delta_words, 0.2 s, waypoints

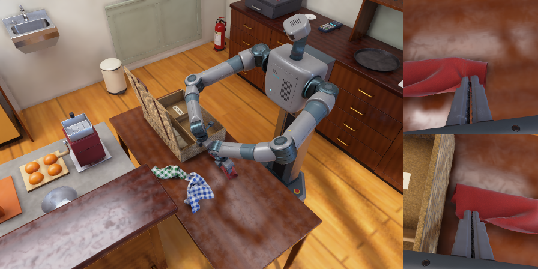R 35 1356 1187, 28 94 20, 58 0 -82, 2. L 137 1355 1038, 28 94 19, 57 0 -82, 5. Base. Camera 1403, -1 71 70, 100 1 0

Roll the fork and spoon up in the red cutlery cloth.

R left 3 down 9 near 2 tipaway 0 close 2 L left 3 down 9 near 2 tipaway 0 close 2 B500500500
